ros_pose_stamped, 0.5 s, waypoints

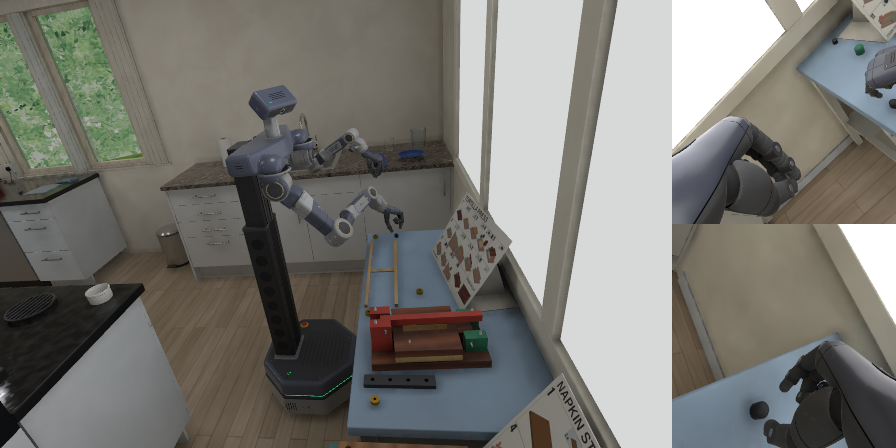R 506 128 48, 14 -11 -98, 82 56 5, 20, tips 15 22 124, 15 71 125, 6 44 75, -10 40 66, -21 39 60. L 414 358 244, 0 0 -100, -98 17 0, 0, tips 15 -41 124, 24 -50 125, 6 -50 125, -10 -41 61, -21 -40 55. Base. Camera 559 -1501 887, -19 88 -43, 98 14 -13
right_pose: {position: {x: 0.5057, y: 0.1280, z: 0.0484}, orientation: {x: 0.467, y: 0.880, z: -0.019, w: 0.087}}
right_gripper: {position: 0.0200}
right_thumb: {thumb_x: 0.0146, thumb_y: 0.0224, thumb_z: 0.1245}
right_index: {index_x: 0.0149, index_y: 0.0709, index_z: 0.1251}
right_middle: {middle_x: 0.0060, middle_y: 0.0440, middle_z: 0.0746}
right_ring: {ring_x: -0.0098, ring_y: 0.0399, ring_z: 0.0659}
right_little: {little_x: -0.0215, little_y: 0.0395, little_z: 0.0599}
left_pose: {position: {x: 0.4139, y: 0.3580, z: 0.2442}, orientation: {x: -0.643, y: 0.766, z: -0.001, w: 0.002}}
left_gripper: {position: 0.0000}
left_thumb: {thumb_x: 0.0150, thumb_y: -0.0411, thumb_z: 0.1238}
left_index: {index_x: 0.0239, index_y: -0.0500, index_z: 0.1254}
left_middle: {middle_x: 0.0063, middle_y: -0.0501, middle_z: 0.1252}
left_ring: {ring_x: -0.0100, ring_y: -0.0407, ring_z: 0.0611}
left_little: {little_x: -0.0212, little_y: -0.0401, little_z: 0.0549}
base: {forward: 0.0000, left: 0.0000, turn_left: 0.000}

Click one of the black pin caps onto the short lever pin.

right_pose: {position: {x: 0.5049, y: 0.1272, z: 0.0331}, orientation: {x: 0.470, y: 0.877, z: -0.020, w: 0.091}}
right_gripper: {position: 0.0161}
right_thumb: {thumb_x: 0.0146, thumb_y: 0.0274, thumb_z: 0.1245}
right_index: {index_x: 0.0149, index_y: 0.0679, index_z: 0.1251}
right_middle: {middle_x: 0.0059, middle_y: 0.0441, middle_z: 0.0747}
right_ring: {ring_x: -0.0098, ring_y: 0.0403, ring_z: 0.0657}
right_little: {little_x: -0.0213, little_y: 0.0395, little_z: 0.0600}
left_pose: {position: {x: 0.4139, y: 0.3576, z: 0.2443}, orientation: {x: -0.642, y: 0.766, z: -0.001, w: 0.002}}
left_thumb: {thumb_x: 0.0150, thumb_y: -0.0449, thumb_z: 0.1225}
left_index: {index_x: 0.0227, index_y: -0.0479, index_z: 0.1249}
left_middle: {middle_x: 0.0062, middle_y: -0.0483, middle_z: 0.1243}
left_ring: {ring_x: -0.0107, ring_y: -0.0410, ring_z: 0.0615}
left_little: {little_x: -0.0215, little_y: -0.0402, little_z: 0.0552}
